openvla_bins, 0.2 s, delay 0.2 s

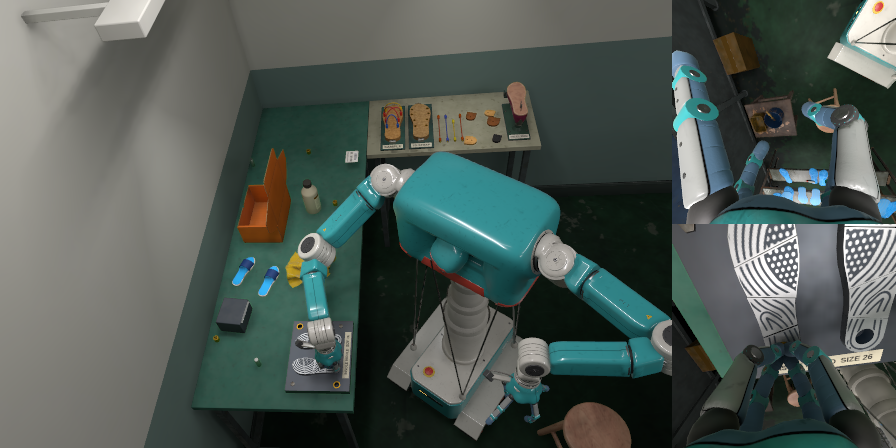R -11 436 1666, 14 63 76, 85 -47 23, 0, tips 0 -7 124, 7 0 124, 0 6 124, -8 0 124. L 465 467 1371, 5 75 66, -47 -56 68, 56, tips 0 35 123, 96 0 109, 0 -35 123, -93 0 111. Base. Camera 1598, -14 -62 -77

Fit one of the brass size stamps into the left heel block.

128 128 127 128 128 128 1 128 128 128 129 128 128 128 128 128 128 128 128 128 128 128 128 128 128 112 128 128 128 128 128 128 128 128 128 128 128 128 128 128 128
